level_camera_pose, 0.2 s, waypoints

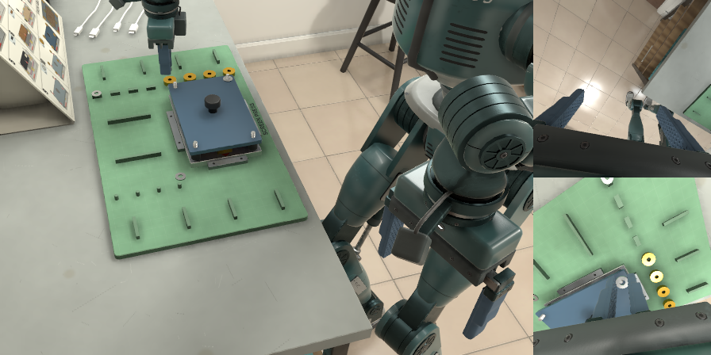R -178 742 1080, -1 100 1, -4 -1 100, 18. L 184 523 389, 0 100 0, -58 0 81, 110. Base. Camera 842, 2 70 72, 100 -3 0
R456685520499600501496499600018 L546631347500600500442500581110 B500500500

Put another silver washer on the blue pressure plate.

R460686519500600500496500600000
